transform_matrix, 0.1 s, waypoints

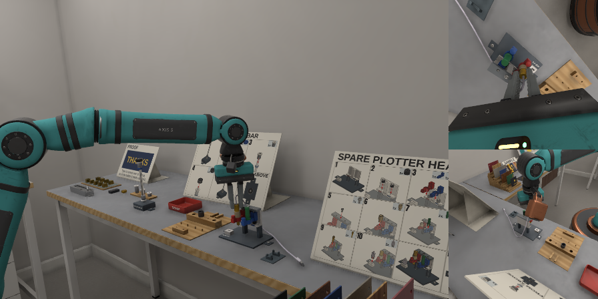R 826 -133 114, 0 1 -100, -94 33 0, 15. Camera 286 -1141 491, 45 88 -18, 88 -46 -8
matrix: -0.333 -0.943 0.001 0.826 -0.943 0.333 0.005 -0.133 -0.005 0.001 -1.000 0.114; gripper: 0.015

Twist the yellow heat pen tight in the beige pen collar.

matrix: -0.668 -0.744 0.002 0.826 -0.744 0.668 0.005 -0.133 -0.005 0.002 -1.000 0.111; gripper: 0.011
